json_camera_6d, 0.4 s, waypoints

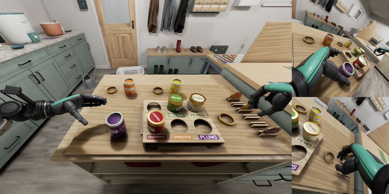R 406 45 353, 2 74 67, 13 -67 73, 20, tips 15 29 124, 24 64 125, 6 64 125, -10 40 66, -21 39 59. L -200 51 383, 91 42 5, -25 65 -72, 96, tips 15 13 123, 22 -105 124, 5 -106 125, -12 -107 122, -28 -103 103. Base. Head 0 30. Camera 434, 0 -75 -66
{"right": {"position": [0.406, 0.045, 0.353], "rotation": [-0.991, -0.070, 0.112, 0.130, -0.666, 0.734], "gripper": 0.020, "thumb": [0.015, 0.029, 0.124], "index": [0.024, 0.064, 0.125], "middle": [0.006, 0.064, 0.125], "ring": [-0.010, 0.040, 0.066], "little": [-0.021, 0.039, 0.059]}, "left": {"position": [-0.200, 0.051, 0.383], "rotation": [0.332, -0.638, -0.695, -0.255, 0.648, -0.717], "gripper": 0.096, "thumb": [0.015, 0.013, 0.123], "index": [0.022, -0.105, 0.124], "middle": [0.005, -0.106, 0.125], "ring": [-0.012, -0.107, 0.122], "little": [-0.028, -0.103, 0.103]}, "base": [0.000, 0.000, 0.000], "head": [0.001, 0.524]}

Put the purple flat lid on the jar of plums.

{"right": {"position": [0.541, 0.107, 0.328], "rotation": [-1.000, 0.009, 0.002, -0.004, -0.670, 0.742], "gripper": 0.022, "thumb": [0.015, 0.028, 0.124], "index": [0.024, 0.066, 0.125], "middle": [0.006, 0.066, 0.125], "ring": [-0.010, 0.040, 0.067], "little": [-0.021, 0.039, 0.059]}, "left": {"position": [-0.199, 0.051, 0.383], "rotation": [0.333, -0.638, -0.694, -0.258, 0.647, -0.718], "gripper": 0.096, "thumb": [0.015, 0.013, 0.123], "index": [0.022, -0.106, 0.125], "middle": [0.005, -0.106, 0.125], "ring": [-0.012, -0.107, 0.122], "little": [-0.028, -0.104, 0.103]}, "base": [0.000, 0.000, 0.000], "head": [0.002, 0.524]}
